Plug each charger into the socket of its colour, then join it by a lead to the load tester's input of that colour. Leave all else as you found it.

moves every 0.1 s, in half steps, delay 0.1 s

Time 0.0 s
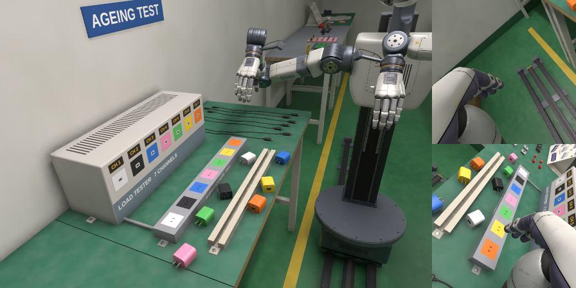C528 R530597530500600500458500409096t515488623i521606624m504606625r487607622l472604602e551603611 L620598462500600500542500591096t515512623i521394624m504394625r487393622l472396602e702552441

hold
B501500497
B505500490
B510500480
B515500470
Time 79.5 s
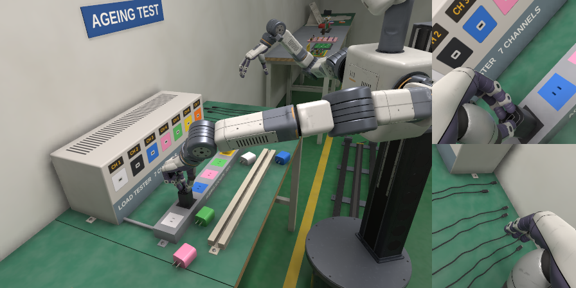C528 R540596599500600500401500484096t515488623i521606624m504606625r487607622l472604602e618603627 L470625423499600500576501435007t515463624i524441625m507441625r490460566l479461559e565562394

L501444498t502486495i498507498m499507497l501500497
L503452500t500503501i500500501m500498501r500500501l500500501
Li501497501l500500502
Lr500500502l500500502
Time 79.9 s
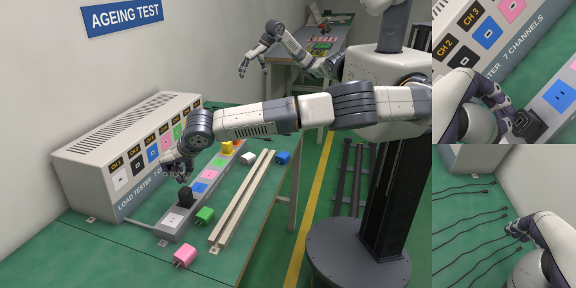C528 R539596599500600500401500484096t515488623i521606624m504606625r487607622l472604602e618603627 L470617423500600501576501434000t516456622i523445624m506446623r490460564l479461557e566558394

hold
hold
R502496501 L503496500
R500488500e498488499 L500486500e500486500
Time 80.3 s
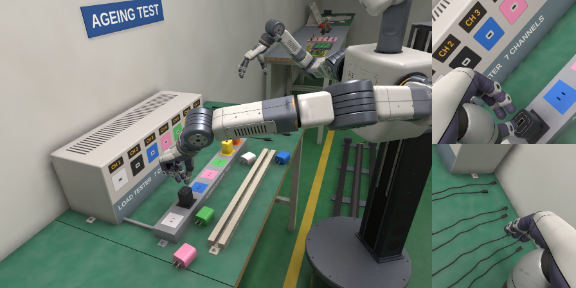C528 R539596599500600500401500484096t515488623i521606624m504606625r487607622l472604602e618603627 L470617422500600501576501434007t515464624i524442625m506441625r490460566l479461559e566558394

R500474500e498474499 L500474500e500470500
R500458500e500460500 L500458500e499458502
R503448500e496452502 L503448500e502452501
R500448500e496452502 L500446500e499454502
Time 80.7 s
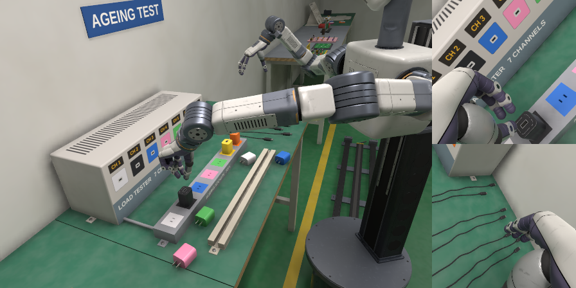C528 R539592599500600500401500484096t515488623i521606624m504606625r487607622l472604602e618599627 L470613422500600500575500434008t515464624i524442625m506441625r490460566l479461559e566553394

R500454500e497454500 L500454500e499456502
R500458500e500456500 L499458502e499458502
R500460500e500460500 L500460500e500460500
R500462500e500462500 L500462500e500462500
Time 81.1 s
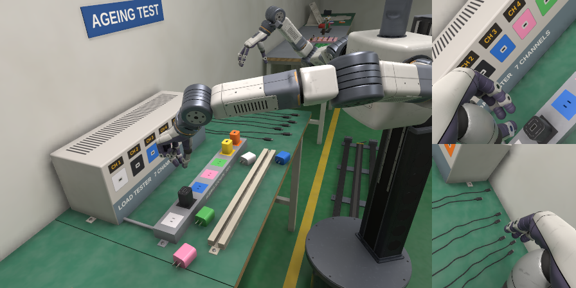C528 R539582599500600500401500484096t515488623i521606624m504606625r487607622l472604602e617589628 L470603423500600501575500434008t515464624i524442625m506441625r490460566l479461559e566544394

R500464500e501462498 L500462500e498462499
R500460500e501458498 L500460500e500458500
R500458500e501458498 L500458500e500458500
R500458500e500458500 L500458500e500458500
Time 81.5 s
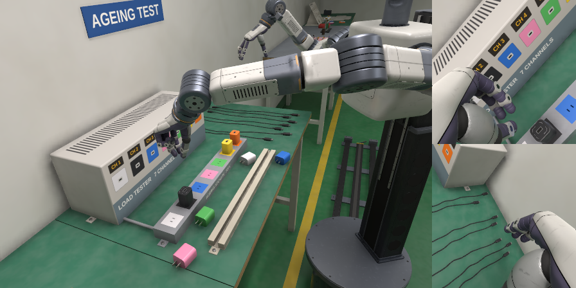C528 R539574599500600500401500484096t515488623i521606624m504606625r487607622l472604602e617582627 L470595423500600501575501434008t515464624i524442625m506441625r490460566l479461559e566536394

R500458500e500458500 L500458500e500460500
R500460500e500458500 L500460500e500458500
R500466500e504464498 L500466500e498462499
R500480500e507474498 L500480500e498472499
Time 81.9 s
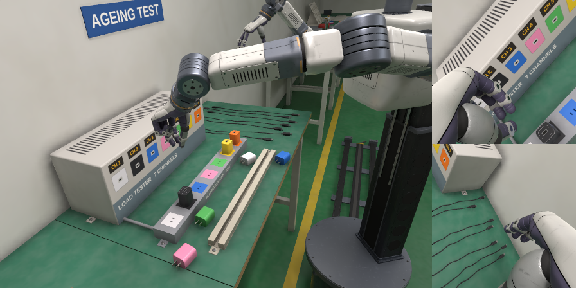C528 R539566599500600500401500484096t515488623i521606624m504606625r487607622l472604602e617573628 L470587423500600501576501434008t515464624i524442625m506441625r490460566l479461559e566528394

R500492500
hold
hold
hold
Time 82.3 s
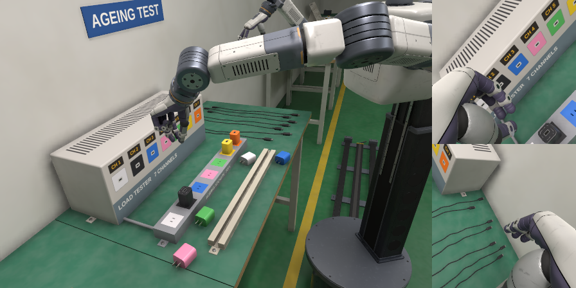C528 R539563599500600500401500484096t515488623i521606624m504606625r487607622l472604602e618570627 L470584423500600501575500434008t515464624i524442625m506441625r490460566l479461559e566524394

hold
hold
L499500502
L495502509505502504500
L492506519508504509500
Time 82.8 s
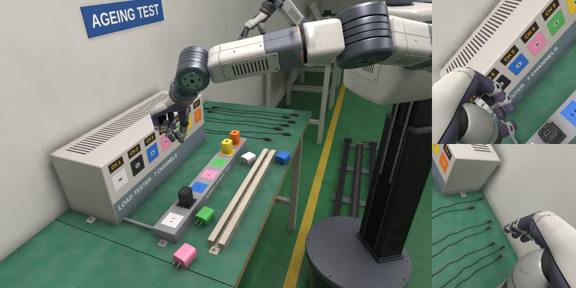C528 R539563599500600500401500484096t515488623i521606624m504606625r487607622l472604602e618570627 L470584423500600501576501434008t515464624i524442625m506441625r490460566l479461559e566524394

L489510527513506515500
L486510535518506519500
L482510542521504524500
L478506544523502528500e506532479
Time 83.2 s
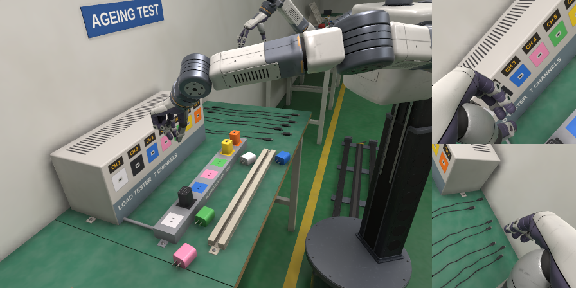C528 R539563599500600500401500484096t515488623i521606624m504606625r487607622l472604602e618570627 L467586428491599509573513432008t515464624i524442625m506441625r490460566l479461559e566528392

L477502543527498534500e510536475
L475494539529494538500e512546471
L475488526528488539500e515552468
L474482510525480540500e519556466
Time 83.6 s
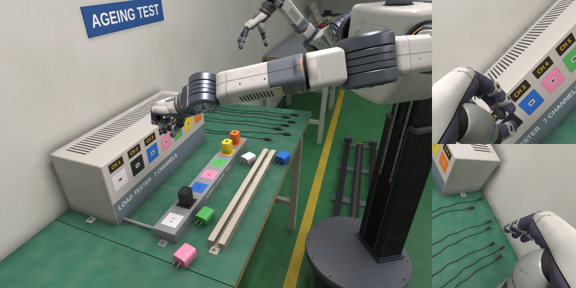C528 R539563599500600500401500484096t515488623i521606624m504606625r487607622l472604602e618570627 L462586437470592525567539437008t515464624i524442625m506441625r490460566l479461559e568535387

L475480490523470538500e527558465
L481480470521462534500
L486484446516454528500
L496492424510448520500e541560461
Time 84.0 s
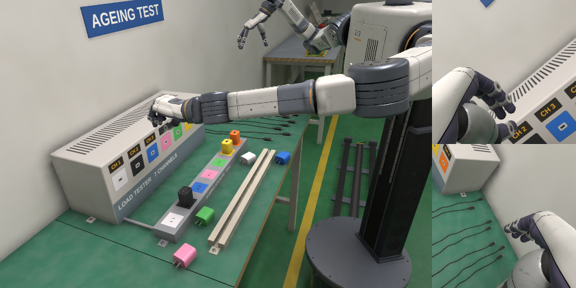C528 R539563599500600500401500484096t515488623i521606624m504606625r487607622l472604602e618570627 L456581436443577530564564457008t515464624i524442625m506441625r490460566l479461559e573546381

L508500405503442512500e545560462
L522514388494440501500e548560464
L537526374486440492500e553552465
L552538368482442481500e550542468
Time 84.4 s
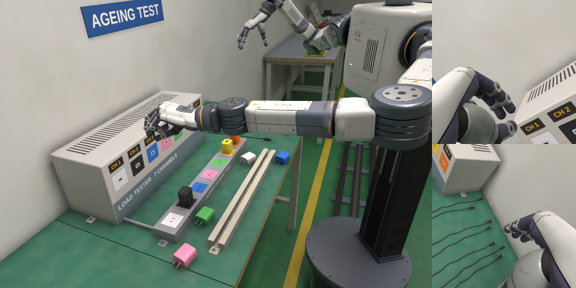C528 R539563599500600500401500484096t515488623i521606624m504606625r487607622l472604602e618570627 L457581418429570508568571484008t515464624i524442625m506441625r490460566l479461559e581557373

L561546380485446470500e540538478
L558550406496448463500e525532491
L548554441508450461500e498524509
L532554479524448463500
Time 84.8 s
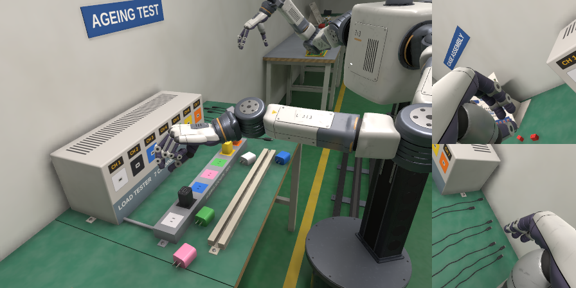C528 R539563598500600500401500484096t515488623i521606624m504606625r487607622l472604602e618570627 L468590394445581478582557507008t515464624i524442625m506441625r490460566l479461559e589565368

L519552515533448467500
L512548540538446471500e444508552
L512540553535446474500e441500556
L515530555532448479500e444496555
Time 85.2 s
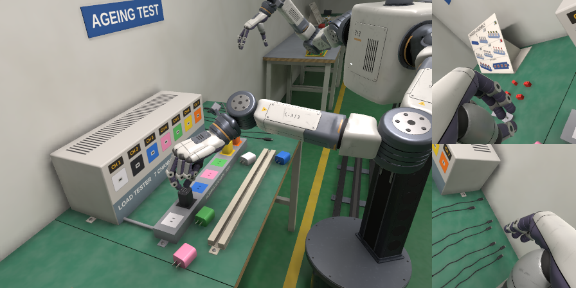C528 R539563599500600500401500484096t515488623i521606624m504606625r487607622l472604602e618570627 L475601394473595482583532545008t515464624i524442625m506441625r490460566l479461559e583568375

L518524555526454480500e451496553
L522520550519460482500e459500549
L523514546514464483500e465498544
L520510539511470486500e472496536
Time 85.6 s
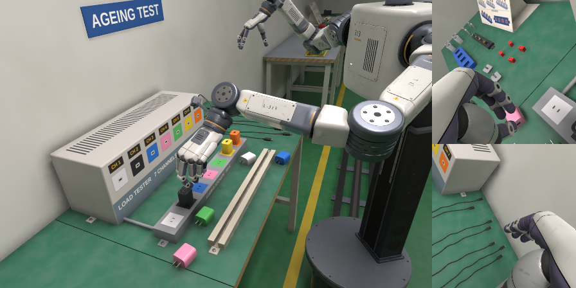C528 R539563599500600500401500484096t515488623i521606624m504606625r487607622l472604602e618570627 L479606405490599495567511573008t515464624i524442625m506441625r490460566l479461559e574568385

L517506531507478488500
L511504521505484491500
L507500513
L503500505501496498500
